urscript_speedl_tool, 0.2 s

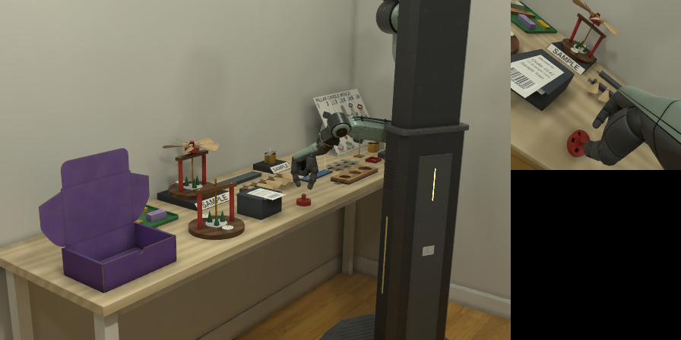R 180 656 2170, 0 100 0, -78 0 62, 16, tips 19 32 149, 20 80 150, 8 52 89, -13 48 80. Base. Camera 735, 0 27 96, 100 0 0

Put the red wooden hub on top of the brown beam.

speedl(in_tool([-0.002, -0.001, 0.027, 0.00, 0.00, 0.00]), a=5)
rq_move(219)
set_thumb([0.000, 0.000, 0.000])
set_index([0.000, 0.000, 0.000])
set_middle([0.000, 0.000, 0.000])
set_ring([0.000, 0.000, 0.000])
set_base([0.000, 0.000, 0.00])
